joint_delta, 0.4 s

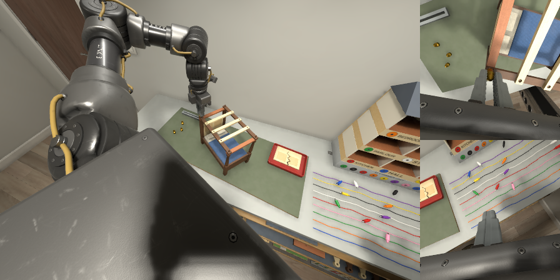R joints 117 55 -126 138 -58 -33 -20, 488 -321 1095, 57 6 -82, 9 -100 -1, 0. L joints 116 65 -125 114 -75 5 -55, 431 457 1052, 0 0 -100, -21 -98 0, 13. Torso joints 844. Base. Head 46 53. Camera 101 53 1532, 42 43 -80, 72 -69 0

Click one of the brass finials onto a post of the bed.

R498492501493501504501501 L465495496480528483487487 B500500500
